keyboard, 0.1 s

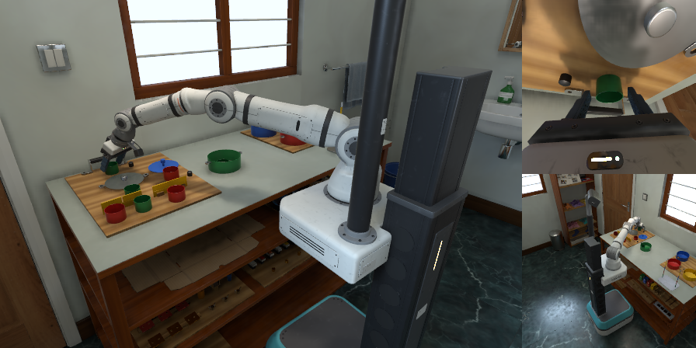R -571 496 1127, -52 83 21, -38 0 -93, 68. Base. Camera 541, 0 43 90, 100 1 0

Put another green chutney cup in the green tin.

> f1
